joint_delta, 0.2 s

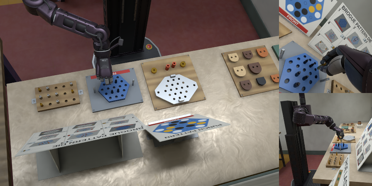R joints 81 73 -98 130 35 -66 79, 458 -252 909, 9 -2 -100, 99 -13 9, 2, tips 13 32 104, 20 47 105, 6 45 105, -8 36 48, -18 35 43. Torso joints 646. Base. Camera 964 -362 1908, -38 20 -90, 29 95 9

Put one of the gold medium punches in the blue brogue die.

R477441503512475478526498t501510497i499494498m499495498r500499500l500500500 B500500500
